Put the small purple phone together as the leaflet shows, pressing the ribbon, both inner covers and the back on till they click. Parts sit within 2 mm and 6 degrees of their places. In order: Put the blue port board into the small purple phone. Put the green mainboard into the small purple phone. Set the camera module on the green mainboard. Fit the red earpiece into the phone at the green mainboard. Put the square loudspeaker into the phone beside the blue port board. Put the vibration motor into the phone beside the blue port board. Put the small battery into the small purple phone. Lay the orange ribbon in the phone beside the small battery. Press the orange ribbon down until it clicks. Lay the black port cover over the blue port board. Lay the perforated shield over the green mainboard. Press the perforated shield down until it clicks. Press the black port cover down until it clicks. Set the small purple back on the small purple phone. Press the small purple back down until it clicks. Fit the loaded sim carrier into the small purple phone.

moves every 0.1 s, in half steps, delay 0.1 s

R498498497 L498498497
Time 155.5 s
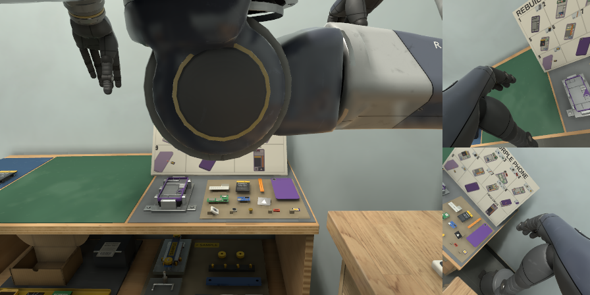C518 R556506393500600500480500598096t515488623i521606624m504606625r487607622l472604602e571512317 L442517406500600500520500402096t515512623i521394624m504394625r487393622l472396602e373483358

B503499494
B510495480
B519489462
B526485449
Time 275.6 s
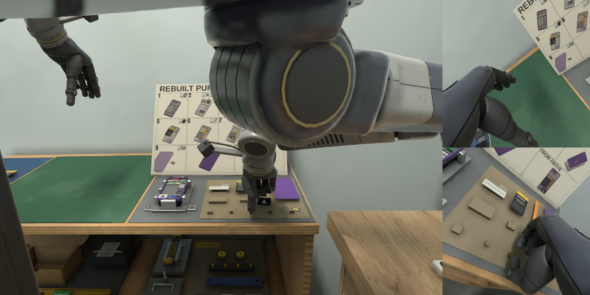C518 R514589403500600499514501599004t517533606i518561608m506544574r490540566l478539559e581522343 L417525426500600500494500400096t515512623i521394624m504394625r487393622l472396602e347500370

R499508498e499500506
R499504498e499500503
hold
hold
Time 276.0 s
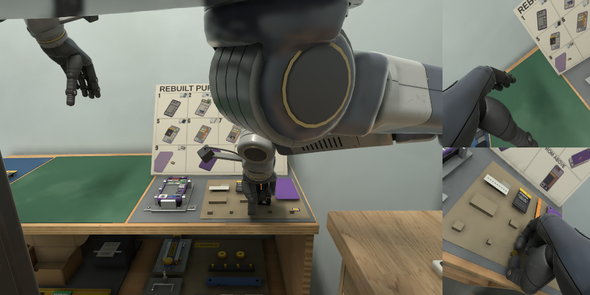C518 R514592403500600499513501599004t517533606i518561608m506544574r490540566l478539559e580523344 L417525426500600500494500400096t515512623i521394624m504394625r487393622l472396602e347500370

hold
Rt500504500i500495500
hold
hold
Rt500502500i500498500
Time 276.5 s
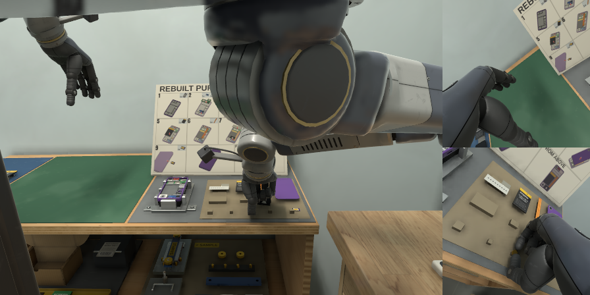C518 R514592403500600499513501599000t517536606i518558608m506544574r490540566l478539559e580523344 L417525426500600500494500400096t515512623i521394624m504394625r487393622l472396602e347500370

Rt500497500
Rt501500499i501497498m500500499r500500499l500500499
Rt501503498i501495497m500500497r500500497l501500497
Ri501495498
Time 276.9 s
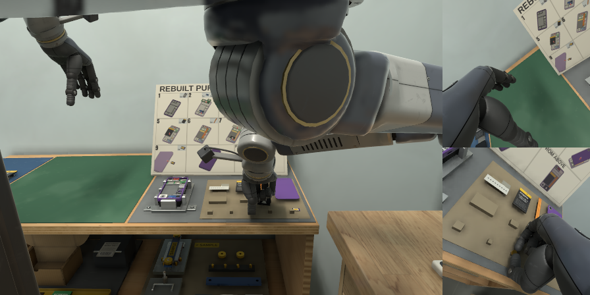C518 R514592403500600499513501599000t517535606i519556608m506544574r490540566l478539559e580523344 L417525426500600500494500400096t515512623i521394624m504394625r487393622l472396602e347500370

Rt500504499m500500497r500500497l501501497
Rt500503499i500497499m500500497r500500497l501501497
Rt499499502i499504502m500500502r500500502l500500502
Rm500500502r500499503l500500503
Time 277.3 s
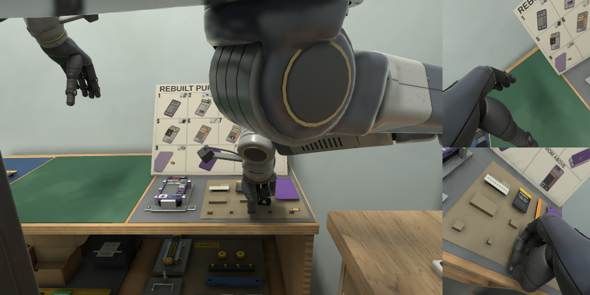C518 R514592403500600499513501599000t518539605i519552606m507544570r490540561l479540555e580523344 L417525426500600500494500400096t515512623i521394624m504394625r487393622l472396602e347500370

hold
Rm500500502r500500502l500500502
hold
hold
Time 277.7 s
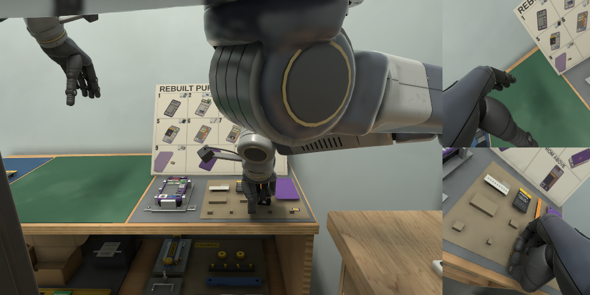C518 R514592403500600499513501599000t517538606i519556608m507544573r490540565l479540559e580523344 L417525426500600500494500400096t515512623i521394624m504394625r487393622l472396602e347500370

Rt500499501
R499498498
R499492498t501499501
R501484497
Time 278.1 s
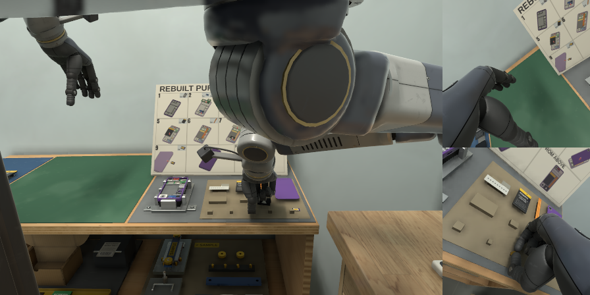C518 R514591403500600499514501599000t517538607i519556608m507543574r490540566l479539559e580523344 L417525426500600500494500400096t515512623i521394624m504394625r487393622l472396602e347500370

R501468497503500501500
R501462497t500501499
R501472497
R499486498
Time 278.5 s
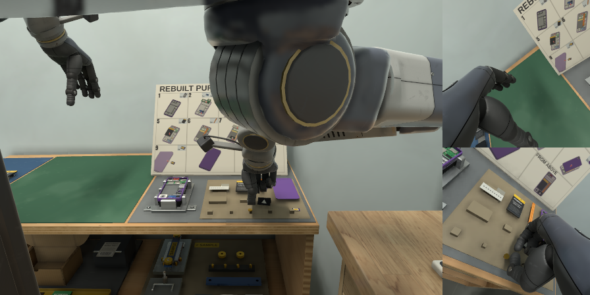C518 R514585403500600500514500599000t518538607i519556608m507543574r490540566l479539559e581520343 L417525426500600500494500400096t515512623i521394624m504394625r487393622l472396602e347500370

hold
R500498500
hold
hold
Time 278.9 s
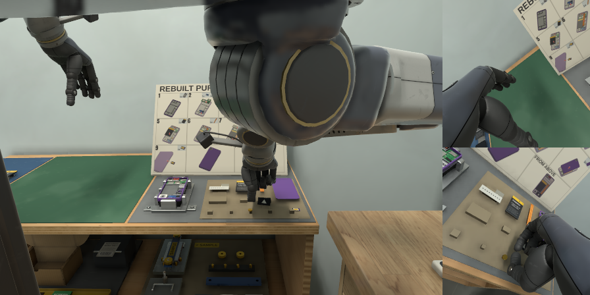C518 R514584403500600500514500599000t518538606i519556608m507543574r490540566l479539559e581519343 L417525426500600500494500400096t515512623i521394624m504394625r487393622l472396602e347500370

R498504497t499495500i499505500
R497508495498500501500
Rt500495500
hold
hold
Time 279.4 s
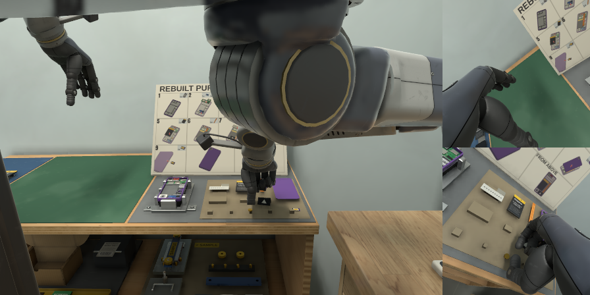C518 R514585403500600499514501599003t517534606i518560608m507544574r490540566l479539559e581520343 L417525426500600500494500400096t515512623i521394624m504394625r487393622l472396602e347500370

hold
R501508497
R501518497e496504505
R498522497
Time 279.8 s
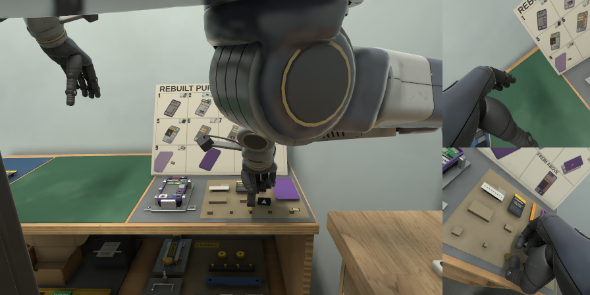C518 R514586403500600499514501599004t518533606i518561608m507544574r490540566l479539559e581520343 L417525426500600500494500400096t515512623i521394624m504394625r487393622l472396602e347500370

R499520498
R499518498
R501512497
R501508497
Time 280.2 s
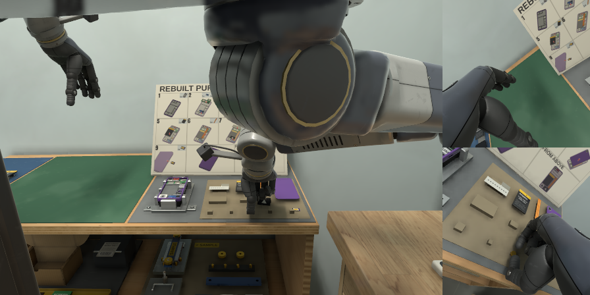C518 R514591403500600499514501599004t518533606i518561608m507544574r490540566l479539559e580522343 L417525426500600500494500400096t515512623i521394624m504394625r487393622l472396602e347500370

hold
R499500498
R499500498
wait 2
Rt500504500i501496500
Ri501495500
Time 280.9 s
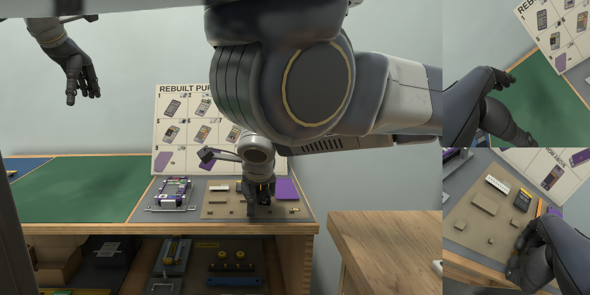C518 R514592403500600499514501599004t518533606i518561608m507544574r490540566l479539559e580523343 L417525426500600500494500400096t515512623i521394624m504394625r487393622l472396602e347500370

Rt500504500
Ri500498500
Rt500498500
Rt500500499i500497498m500500499r500501499l500500499
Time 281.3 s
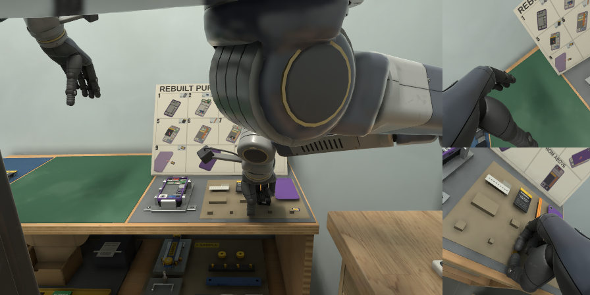C518 R514592403500600499514501599000t518536606i519557608m507544574r490540566l479539559e580523343 L417525426500600500494500400096t515512623i521394624m504394625r487393622l472396602e347500370

Rt500504498i501494497m500500497r500500497l500500497
Rt500506497i501493497
Rt501506497m500500497r500500497
Rt501507497m500500497r500500497l501501498
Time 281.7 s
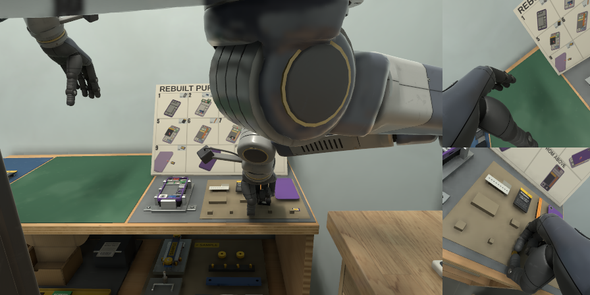C518 R514592403500600499514501599000t517535606i519555608m507544571r490540563l479540557e580523343 L417525426500600500494500400096t515512623i521394624m504394625r487393622l472396602e347500370

Rm500500497r500500497l501501498
Rt500506497i501494497m500500497r500500497l501501498
Rt501504498i501496498m500500497r500500497l500500498
Rt500503498i500497498m500500497r500501498l500500498
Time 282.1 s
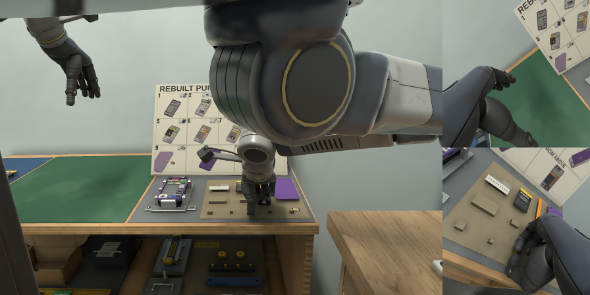C518 R514592403500600499514501599000t518535607i519555608m507544568r490540560l479541555e580523343 L417525426500600500494500400096t515512623i521394624m504394625r487393622l472396602e347500370

Rm500501499
R501494497r499502500
R501490497m500500501l500500501
R499484498502500499500
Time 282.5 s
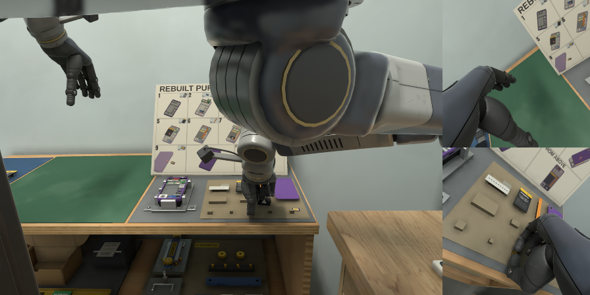C518 R514591402500600499514501599000t518535606i519555608m507544566r490541558l479540553e580523343 L417525426500600500494500400096t515512623i521394624m504394625r487393622l472396602e347500370

R499480498
R499478498
R501480497
R501486497
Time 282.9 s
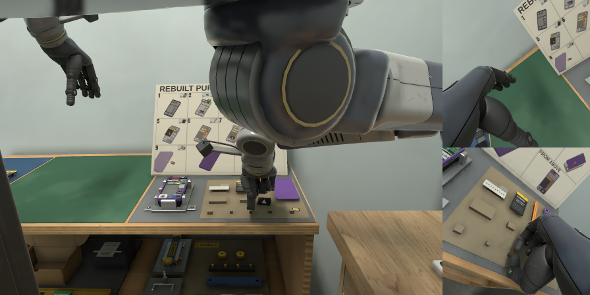C518 R514587402500600500514500599000t518535606i519555608m507544566r490542559l478541554e581521343 L417525426500600500494500400096t515512623i521394624m504394625r487393622l472396602e347500370

R500492500
R500496500
hold
hold
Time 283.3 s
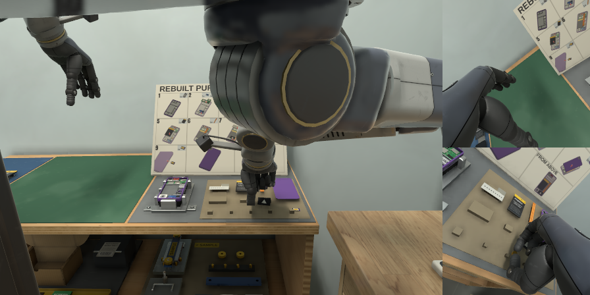C518 R514585403500600499514501599000t518535606i519555608m507544566r490542559l478541554e581520343 L417525426500600500494500400096t515512623i521394624m504394625r487393622l472396602e347500370

R488490503499498498500
R472480509499498496500e482490548
R453478517500498493500e468492574
R437482525499496491500e452502590
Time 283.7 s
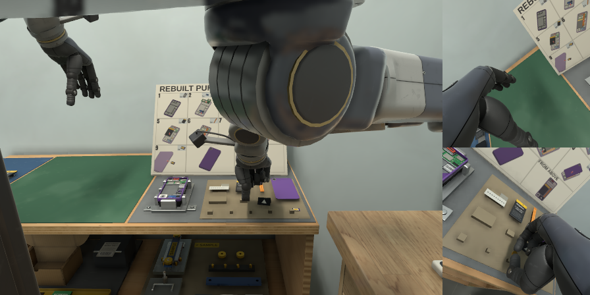C518 R510583404502600499513500599000t518535606i519555608m507544566r490542559l478541554e579519348 L417525426500600500494500400096t515512623i521394624m504394625r487393622l472396602e347500370

R426488530499496491500e437504597
R420496531498496494500e427508592
R417498534500496493500e418508586
R418500533500496493500e416506575
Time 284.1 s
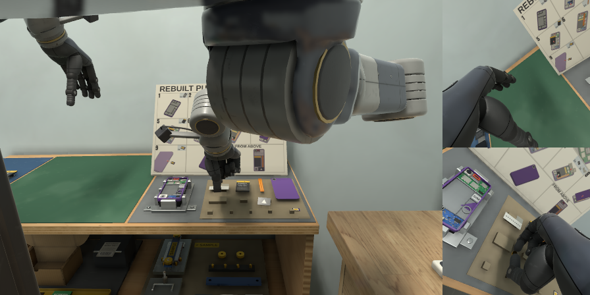C518 R493581412508600498509501600000t518535606i519555608m507544566r490542559l478541554e566520368 L417525426500600500494500400096t515512623i521394624m504394625r487393622l472396602e347500370

R420502531500496493500e415506564
R423506529500496493500e416504554
R439514524500496493500
R458518516501498494500
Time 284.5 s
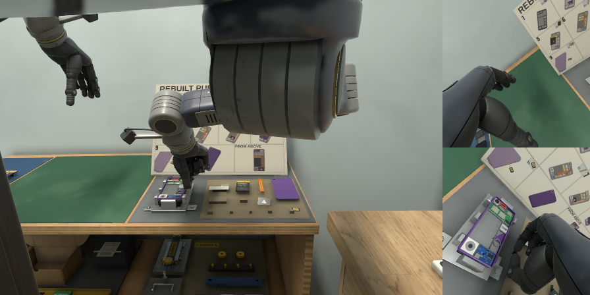C518 R476582419515599498506501600000t518535606i519555608m507544566r490542559l478541554e547521383 L417525426500600500494500400096t515512623i521394624m504394625r487393622l472396602e347499370

R477514508501498497500
R492508503
R499506498501498497500
R501508497
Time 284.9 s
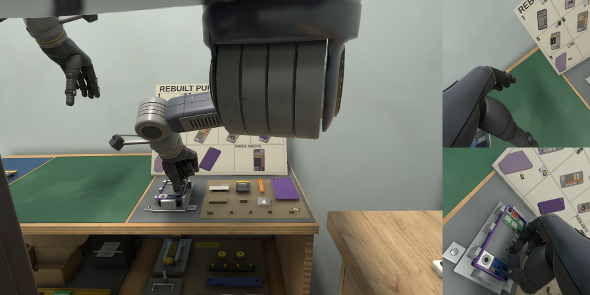C518 R471585421517598498505501600000t518535606i519555608m507544566r490542559l478541554e539522387 L417525426500600500494500400096t515512623i521394624m504394625r487393622l472396602e347500370

R502508499501500497500
R502506499
hold
R501500497
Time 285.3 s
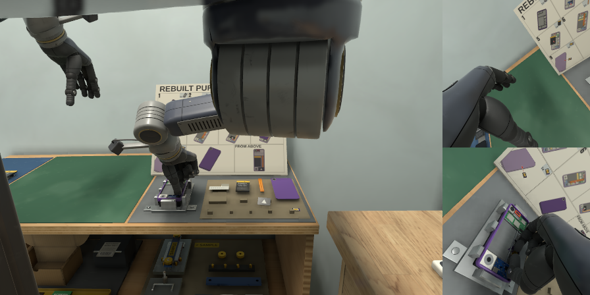C518 R471587421519598498505501600000t517535606i519555608m507544566r490542559l478541554e538523387 L417525426500600500494500400096t515512623i521394624m504394625r487393622l472396602e347500370

hold
R499502498
hold
R498502497
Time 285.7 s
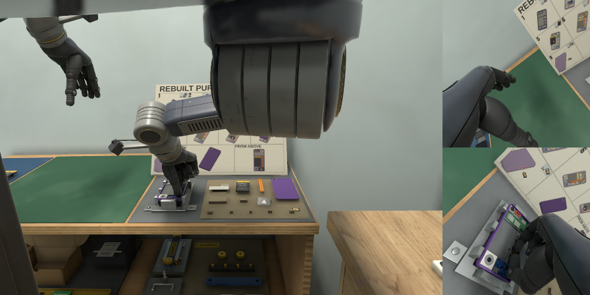C518 R471587421519598498505501600000t517535606i519555607m507544566r490542559l478541554e538523387 L417525426500600500494500400096t515512623i521394624m504394625r487393622l472396602e347500370

Rt501505498i501497499l500500499
R501500497499500503500i501496498m500501498r500501499
R502500496501500512500t501506497i501495498r500501498l500501498
R503502498502500521500t501507497m500501498
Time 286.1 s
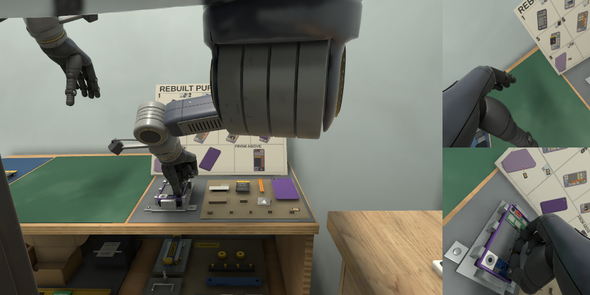C518 R471587421517599498505501600000t517535606i519555608m507545565r490542558l478541553e538524387 L417525426500600500494500400096t515512623i521394624m504394625r487393622l472396602e347500370

R503502498502500525500t501507496i501494497m500500498r500500498e542512477
R503502498501500523500
R503502498502500513500
Rr500501499
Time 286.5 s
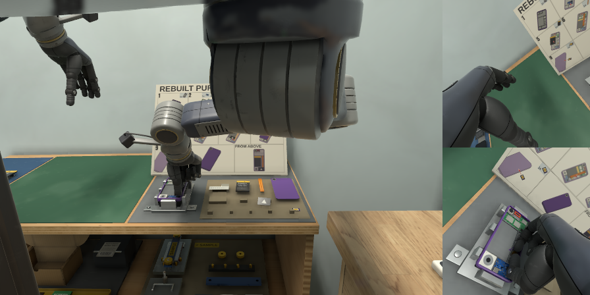C518 R471587421500600499505501600000t518535606i519555608m507545563r490543556l478542551e546526382 L417525426500600500494500400096t515512623i521394624m504394625r487393622l472396602e347499370

hold
hold
Rt500504499i500497499
Rt500500501i500499500r500499500
Rt500498500i500502500
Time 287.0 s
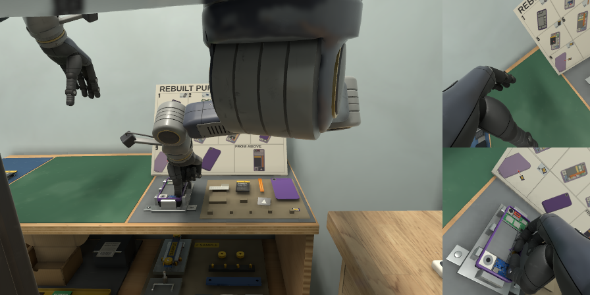C518 R471587421500600500505500600000t517535606i519555608m507545563r490543556l478542551e547527382 L417525426500600500494500400096t515512623i521394624m504394625r487393622l472396602e347500370

Rt500497500i500503500
hold
hold
hold
hold
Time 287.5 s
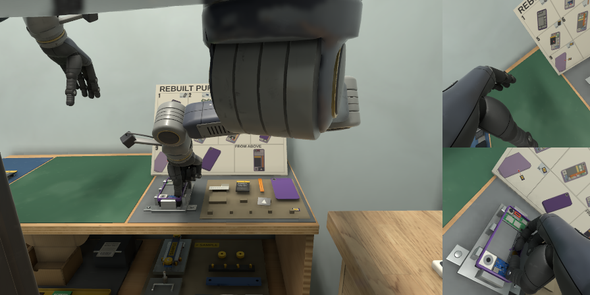C518 R471587421500600500505500600003t517533606i519557607m507545563r490542556l478542551e547527382 L417525426500600500494500400096t515512623i521394624m504394625r487393622l472396602e347499370

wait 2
R502498499t500498501
R502494499
R502490499
R502486499t500502500i499502500m500499504r500499504l501498502
R507482500500492500500m500498507l500499503
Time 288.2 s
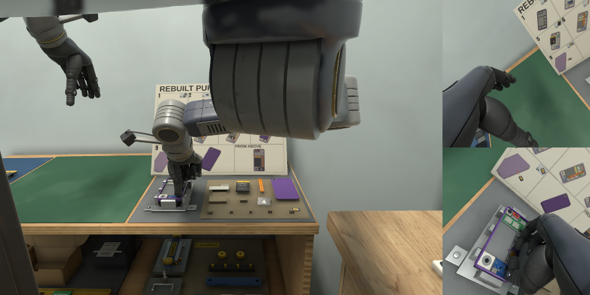C518 R471586421500600500505500600005t517531607i519558608m507545563r490542556l478542551e547526382 L417525426500600500494500400096t515512623i521394624m504394625r487393622l472396602e347499370

R516476502500478500500t500503499m499499508r500497504l501498506
R529474505500466500500m499500506r500499505e553472472
R543480507501462502500t500501500m500500502l501499504e564468460
R552486509501464502500m500500502r500501503
